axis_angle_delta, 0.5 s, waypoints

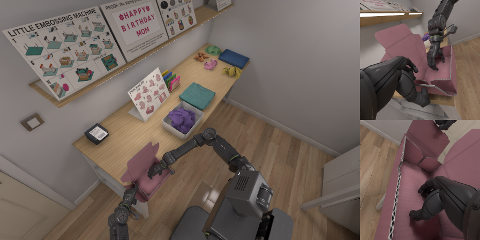R 517 -16 14, 0 1 -100, 54 84 1, 47, tips 12 9 104, 17 70 105, 3 67 105, -10 69 102, -23 71 92. L 509 160 116, -2 -38 -92, -53 79 -31, 29, tips 13 -11 91, 13 -68 92, 5 -37 63, -8 -34 55, -18 -33 50. Base. Camera 246 322 1169, 28 -57 -77, -82 -56 12

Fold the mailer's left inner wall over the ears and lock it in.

right position: -0.1 -0.2 -1.2; rotation: -0.35 0.89 0.31 0.4; gripper: 4.5; thumb: 0.1 0.3 0.0; index: 0.1 0.0 0.0; middle: 0.0 0.1 0.1; ring: 0.0 0.0 0.0
left position: 1.4 -3.8 2.4; rotation: 1.00 -0.06 -0.01 6.6; gripper: 2.8; thumb: -0.1 -0.1 -0.1; index: 0.0 0.0 0.0; middle: 0.0 0.0 0.0; ring: 0.0 0.0 0.0; little: 0.0 0.0 -0.1
base: 0.0 0.0 0.0
